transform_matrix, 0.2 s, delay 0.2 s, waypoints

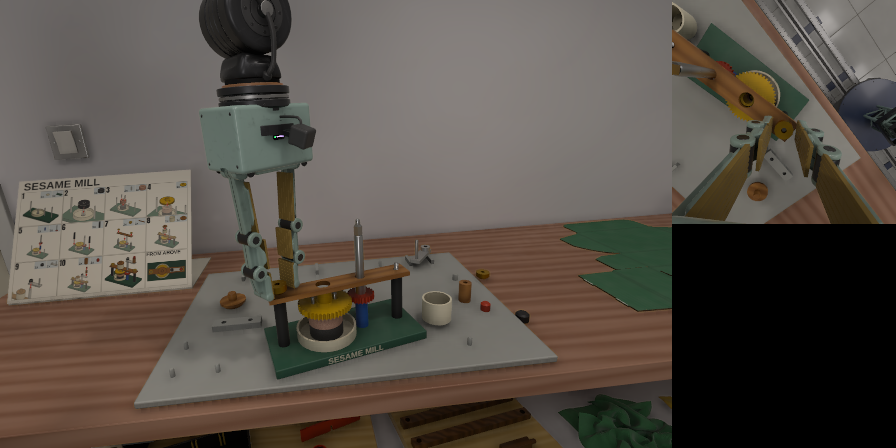R 368 -493 143, 0 0 -100, -68 73 0, 36. Base. Camera -128 -547 372, 95 -7 -30, -10 -99 -6
matrix: -0.732 -0.682 0.002 0.368 -0.682 0.732 -0.001 -0.493 -0.001 -0.002 -1.000 0.143; gripper: 0.036
base: 0.000 0.000 0.000

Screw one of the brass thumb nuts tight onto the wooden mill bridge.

matrix: -0.172 -0.985 0.003 0.368 -0.985 0.172 0.000 -0.493 -0.001 -0.003 -1.000 0.143
base: 0.000 -0.001 0.000
